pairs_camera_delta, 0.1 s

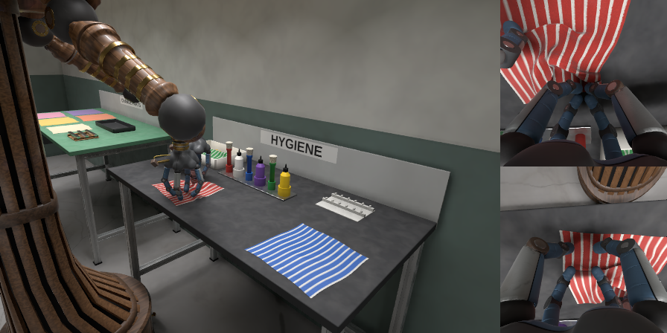R -265 102 1209, -3 94 33, 8 -33 94, 56, tips 0 -38 179, 38 0 179, 0 38 179, -38 0 179. L -244 35 1384, -3 94 33, -100 -5 7, 13, tips 0 17 179, 17 0 179, 0 -16 179, -17 0 178. Base. Camera 529, 2 -94 -33

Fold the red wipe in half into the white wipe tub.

R: position x=+0 y=+5 z=+2 grip=-1 index index_x=+0 index_y=+0 index_z=+0 middle middle_x=+0 middle_y=+0 middle_z=+0 ring ring_x=+0 ring_y=+0 ring_z=+0 | L: position x=+0 y=+8 z=+2 rotation rx=+0.0 ry=+0.0 rz=-0.1 grip=+1 thumb thumb_x=+0 thumb_y=+0 thumb_z=+0 index index_x=+0 index_y=+0 index_z=+0 middle middle_x=+0 middle_y=+0 middle_z=+0 ring ring_x=+0 ring_y=+0 ring_z=+0 | base forward=+0 left=+0 turn_left=+0.0
